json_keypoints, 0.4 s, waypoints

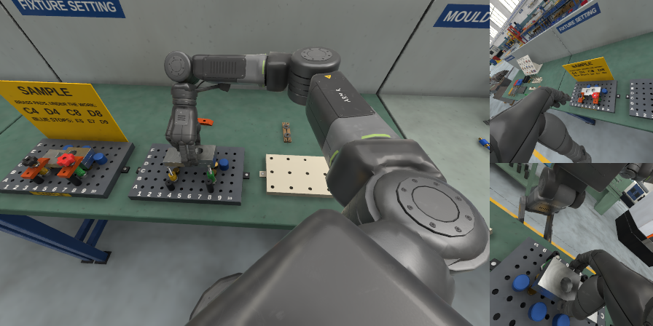R 440 -168 112, 0 0 -100, -74 68 0, 51, tips 15 12 125, 24 79 125, 7 79 126, -10 43 55, -22 42 51. L 429 165 429, 0 0 -100, -100 0 0, 96, tips 15 12 123, 21 -106 124, 4 -106 125, -13 -107 122, -28 -104 102. Base. Head -38 51. Camera 59 -47 545, 48 -39 -79, -62 -79 1
{"right": {"points": [440.0, -167.7, 231.5, 466.5, -192.1, 111.6, 413.9, -143.7, 111.4], "thumb": [15.2, 12.3, 124.6], "index": [24.2, 78.6, 125.4], "middle": [6.9, 78.9, 125.7], "ring": [-10.0, 43.3, 55.5], "little": [-21.9, 41.7, 51.3]}, "left": {"points": [429.4, 164.7, 549.3, 371.0, 164.8, 429.5, 487.0, 165.0, 429.1], "thumb": [15.1, 12.0, 123.1], "index": [21.1, -105.7, 124.2], "middle": [4.0, -106.2, 125.3], "ring": [-12.5, -106.9, 121.5], "little": [-28.1, -104.4, 102.2]}, "base": [0.0, 0.0, 0.000], "head": [-0.666, 0.894]}

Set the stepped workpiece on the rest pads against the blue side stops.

{"right": {"points": [441.1, -167.1, 225.0, 462.1, -186.9, 105.0, 420.2, -147.7, 104.9], "thumb": [19.2, 55.3, 111.5], "index": [21.3, 56.6, 121.3], "middle": [5.3, 57.7, 119.2], "ring": [-10.3, 42.8, 55.6], "little": [-21.4, 41.3, 51.8]}, "left": {"points": [428.8, 164.7, 549.4, 370.8, 164.7, 429.4, 486.8, 164.8, 429.4]}, "base": [0.0, 0.1, 0.000], "head": [-0.667, 0.894]}
